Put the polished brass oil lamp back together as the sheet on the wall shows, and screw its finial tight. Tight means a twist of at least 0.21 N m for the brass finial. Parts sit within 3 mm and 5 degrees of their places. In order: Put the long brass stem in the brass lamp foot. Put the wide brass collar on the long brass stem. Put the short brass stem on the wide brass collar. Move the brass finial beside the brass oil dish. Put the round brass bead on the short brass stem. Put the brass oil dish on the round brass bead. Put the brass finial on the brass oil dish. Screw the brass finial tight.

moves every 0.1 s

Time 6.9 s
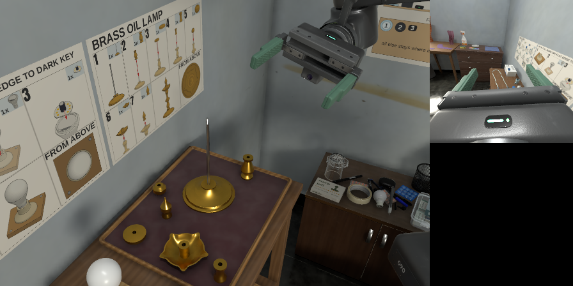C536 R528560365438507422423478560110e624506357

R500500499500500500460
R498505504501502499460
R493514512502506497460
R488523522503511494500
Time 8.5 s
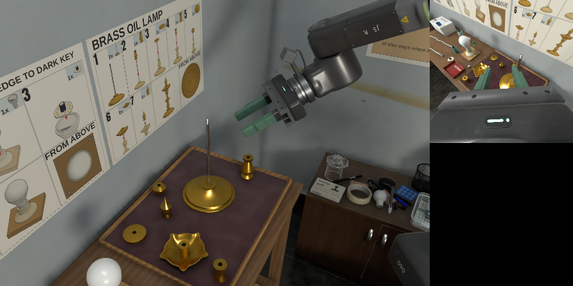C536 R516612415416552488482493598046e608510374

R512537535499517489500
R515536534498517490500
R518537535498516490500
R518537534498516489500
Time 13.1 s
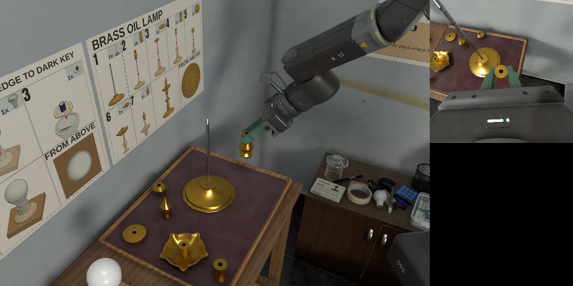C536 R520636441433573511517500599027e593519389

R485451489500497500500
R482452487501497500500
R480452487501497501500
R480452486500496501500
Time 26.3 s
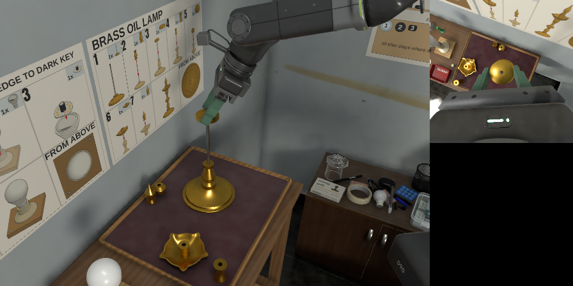C536 R497612425452587503505500600053e589516373

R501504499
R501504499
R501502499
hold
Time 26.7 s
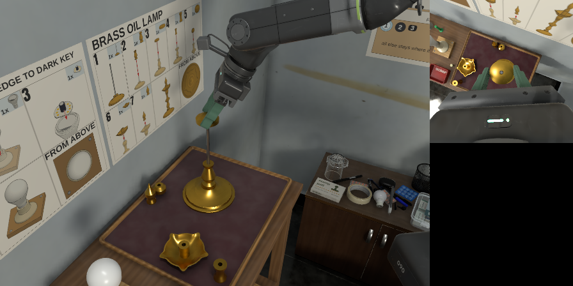C536 R497614425452587503505500600053e588516373

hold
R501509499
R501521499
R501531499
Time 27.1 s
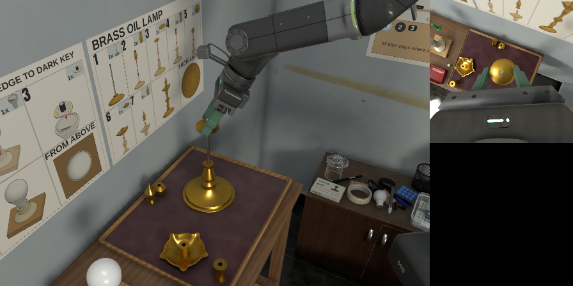C536 R496621425452587502505500600053e586517374

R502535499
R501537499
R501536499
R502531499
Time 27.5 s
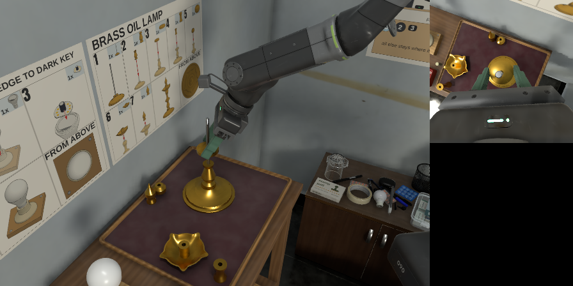C536 R496637425452587503505500600053e579522379

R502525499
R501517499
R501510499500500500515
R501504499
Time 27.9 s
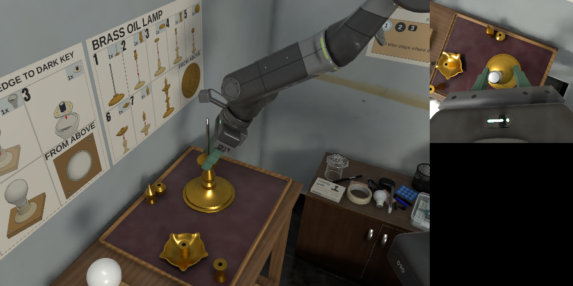C536 R496645425452588503505500600053e574526381

hold
hold
hold
hold
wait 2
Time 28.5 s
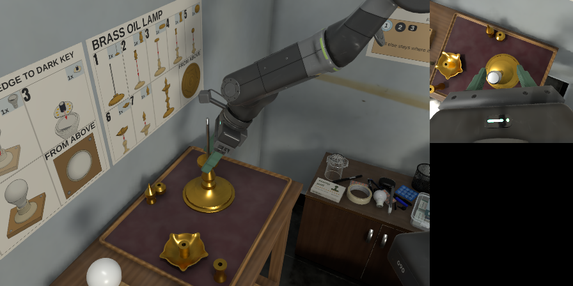C536 R496645425452587502505500600068e574526381

R513495499
R525491498
R534487497
R538485496500500501500
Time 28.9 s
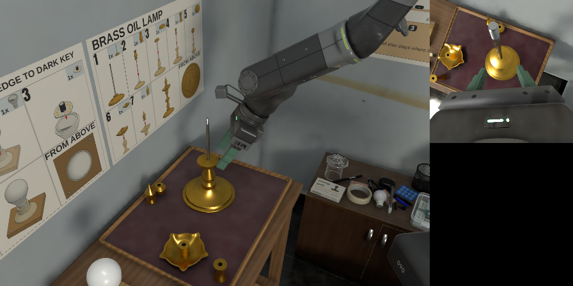C536 R508641425451587503505500600068e581522380

R539482491500501503500
R538480483500503505476
R533479473501505509500
R528477466501507512500
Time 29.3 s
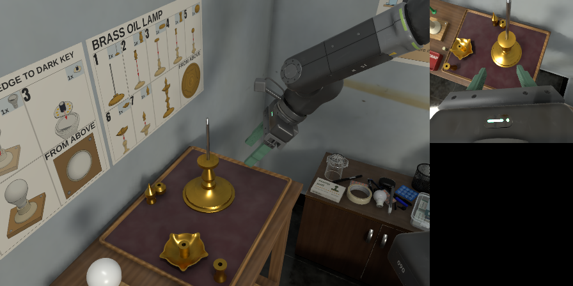C536 R523632416442581507511500599068e597513372

R525476463501508513500
R525476463502507514500
R525476462503507514500
R524477463503508514500
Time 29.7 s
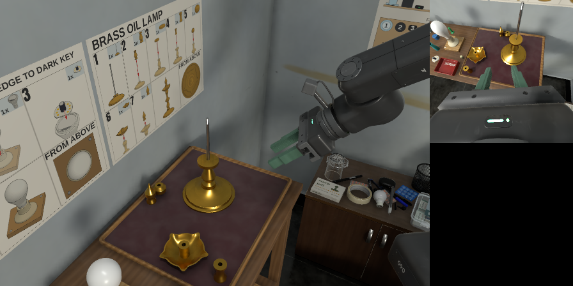C536 R534621399428567518523500597044e618506358

R518482463502507511500
R513487465501507507500
R506495465500507503500
R497505464499507499500
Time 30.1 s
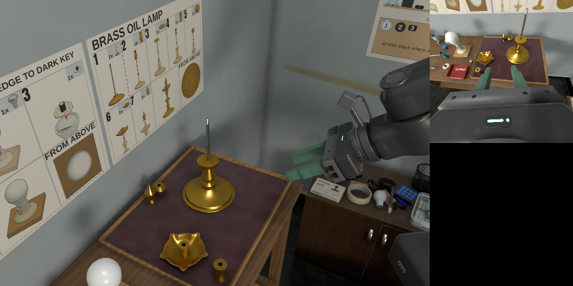C536 R538617384425560528535500594044e635505350

R490513465498508496500
R480523472497508494500
R470531478496507492500
R465536481496507491500
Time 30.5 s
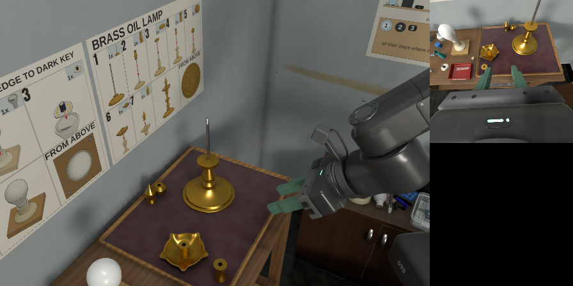C536 R528628372435568534546500589044e618506352

R466536483495508492500
R467535483495508493500
R468534483495507493500
R469534484495507493500
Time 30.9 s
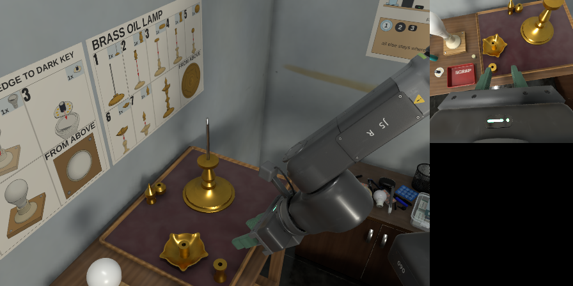C536 R514644365448578536557500582044e590513351

R472533487495506494500
R480528492497504496500
R488522497498502498500
R494516500
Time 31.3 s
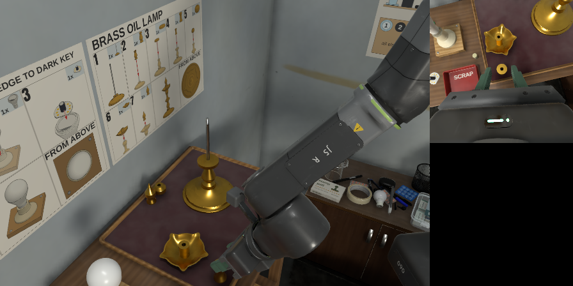C536 R505656362455582535561500579044e573522350

R498510502
R499505501
R500503501
R500501500
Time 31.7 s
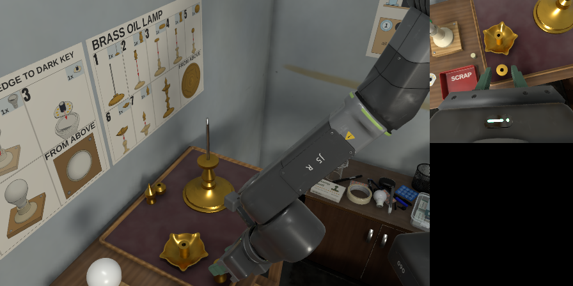C536 R505659362455582535561500579044e569524350

hold
hold
hold
R498509502
R496518504
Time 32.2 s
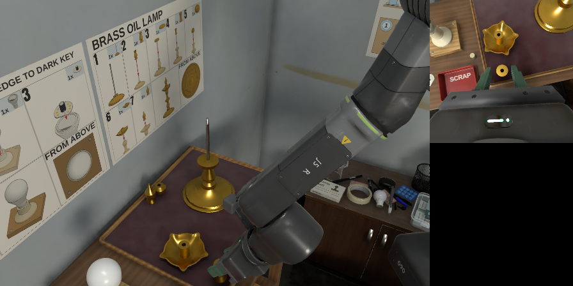C536 R504661363454582535561500579044e568525350

R496519504
R498514503
R500507502
R500501501
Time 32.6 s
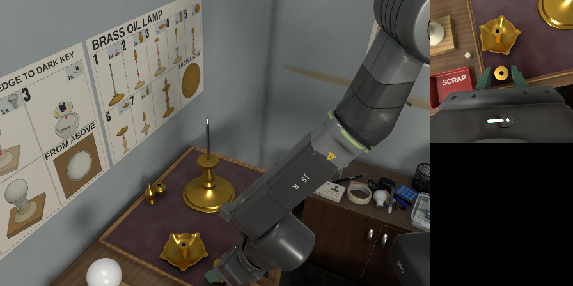C536 R503667364454582535561500579044e562530350

hold
R501499500500501500460
R501499500500500500460
R501499500500500500460
R501500500
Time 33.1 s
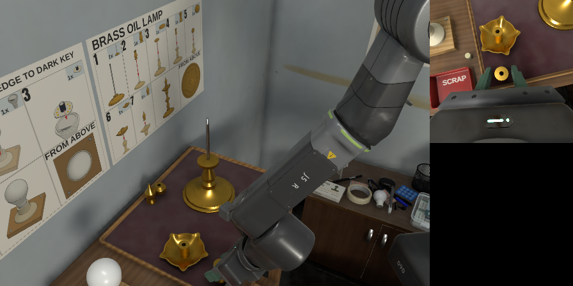C536 R503667364455582535561500579044e562530350

hold
R501499500500500500474
hold
hold
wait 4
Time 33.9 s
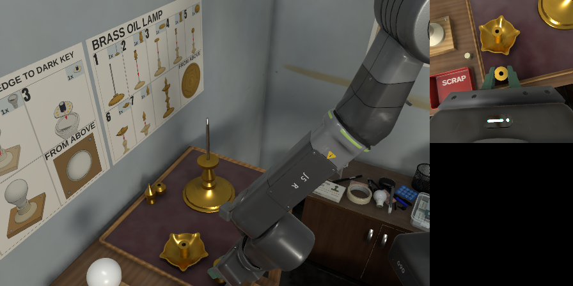C536 R503667364455582535562500579025e562530350

R500488502500502500500
R500475506500504500500
R500465516500506500500
R499460526500508500500
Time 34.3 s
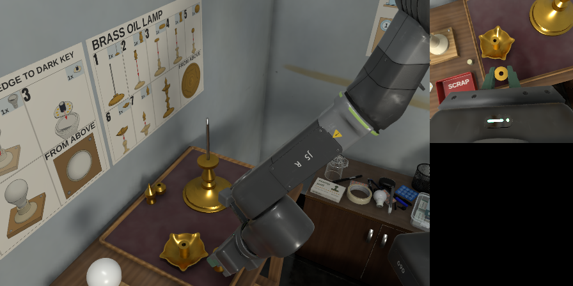C536 R502657368457582538566500575025e569525353

R497460533500509500500
R497462536500509500500
R497463537500508500500
R497463538500508501500
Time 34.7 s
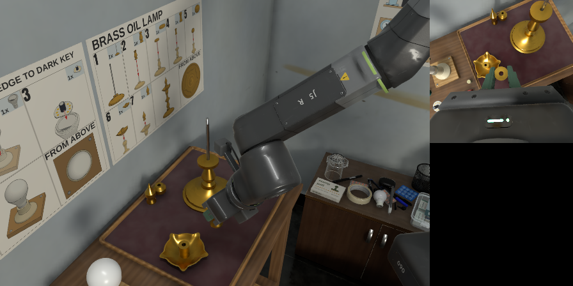C536 R501641383463582543575500566025e581518360

R498463537501509501500
R498462537501509500500
R497462537500508500500
R497463537500508500500
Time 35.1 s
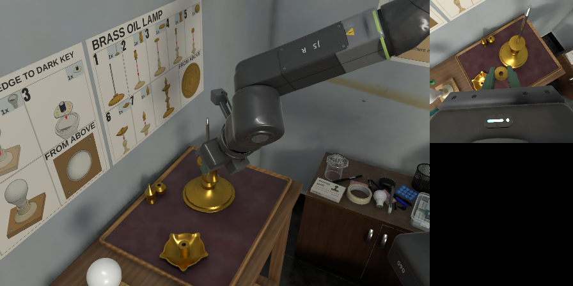C536 R499624400468582547583500555025e589515364

R498463536501509500500
R498463536501509500500
R497465535500508501500
R498469534500508500500
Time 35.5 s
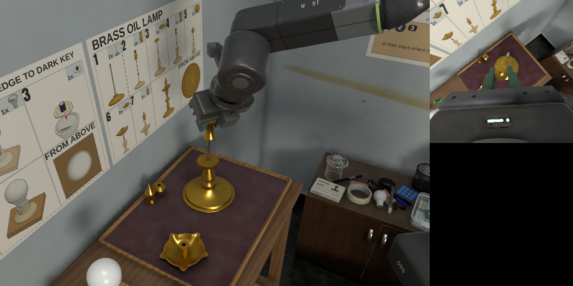C536 R498609416475582551590500544025e592514368

R498479529501506500500
R498490523501504500500
R499499515
R500503508500501501500
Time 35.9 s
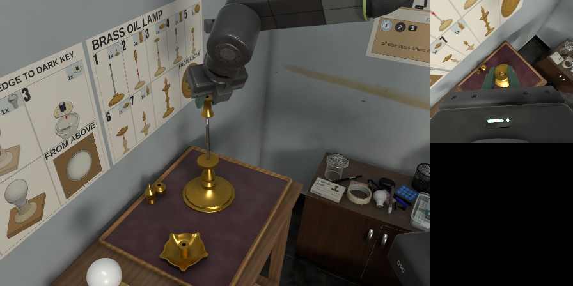C536 R497604427479582553592500538025e591515371

R501504503
hold
R501501499501500500500
R501500499
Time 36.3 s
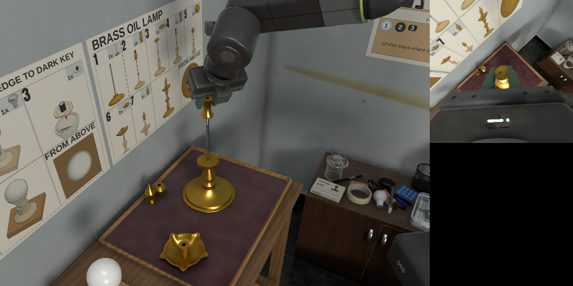C536 R497605428478582553593500538025e590515372

hold
hold
hold
R502500499
R502501498
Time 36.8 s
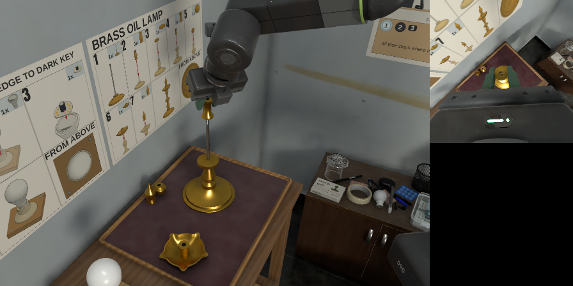C536 R497606428478582553593500538025e590515372

R501503498
R501504499
R501504500
R501504499
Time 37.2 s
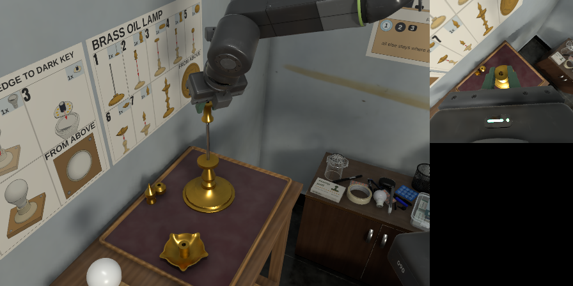C536 R497608428478582553593500538025e589516372

R501504499
hold
hold
hold
R502508499
